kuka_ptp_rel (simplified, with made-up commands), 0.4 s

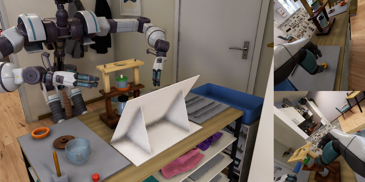R joints 67 68 -51 125 58 -15 95, 663 -117 261, 9 96 -26, 100 -9 0, 42, tips 21 27 153, 30 89 155, 6 89 154. L joints 70 88 -59 117 100 -43 -30, 566 409 84, 0 0 -100, -65 76 0, 37, tips 21 -30 153, 34 -87 154, 9 -87 154. Torso joints 448. Base. Camera 1548 -568 588, -72 58 -38, 64 77 -3

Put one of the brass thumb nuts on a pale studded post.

R: PTP_REL {A1 0.01, A2 -0.05, A3 0.00, A4 -0.01, A5 -0.04, A6 -0.05, A7 0.02}
L: PTP_REL {A1 -0.96, A2 -0.59, A3 -0.48, A4 -1.60, A5 0.98, A6 0.39, A7 -2.50}
L: GRIP(39.6)
